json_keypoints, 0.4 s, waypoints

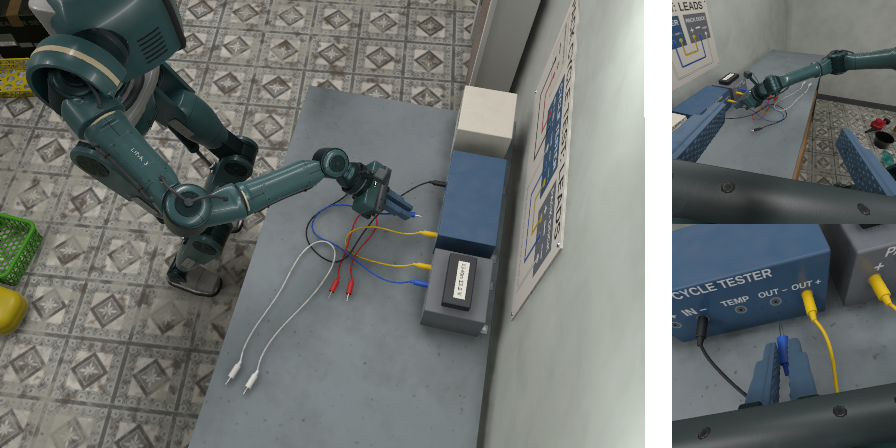R 691 -190 879, 79 -1 -61, -1 -100 1, 10. L 372 218 1183, 26 -94 -22, -96 -22 -20, 110. Base. Camera 711 -874 2043, -12 47 -88, 97 23 -1
{"right": {"points": [596.1, -187.8, 952.0, 691.5, -174.5, 878.8, 691.1, -204.6, 879.1]}, "left": {"points": [340.6, 331.1, 1209.1, 309.8, 203.9, 1170.3, 434.1, 232.5, 1195.7]}, "base": [0.0, 0.0, 0.000]}

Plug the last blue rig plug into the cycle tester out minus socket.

{"right": {"points": [606.5, -187.6, 948.8, 701.9, -179.2, 875.8, 701.8, -199.2, 876.0]}, "left": {"points": [339.9, 330.3, 1209.5, 309.0, 203.2, 1170.7, 433.2, 231.7, 1196.2]}, "base": [0.2, 0.0, 0.000]}
